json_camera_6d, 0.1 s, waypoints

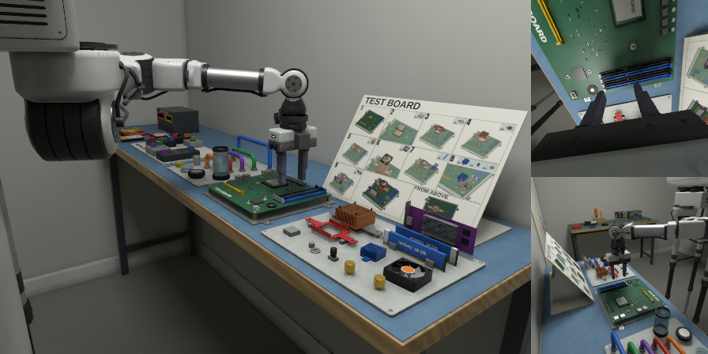R 65 0 947, 0 96 29, 82 -16 54, 50. Base. Camera 353, 1 -96 -29
{"arm": {"position": [0.065, 0.000, 0.947], "rotation": [-0.566, -0.240, 0.789, 0.824, -0.164, 0.542], "gripper": 0.050}, "base": [0.000, 0.000, 0.000]}

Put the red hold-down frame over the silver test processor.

{"arm": {"position": [0.093, 0.025, 0.853], "rotation": [-0.565, -0.246, 0.787, 0.825, -0.161, 0.542], "gripper": 0.050}, "base": [0.000, 0.000, -0.001]}
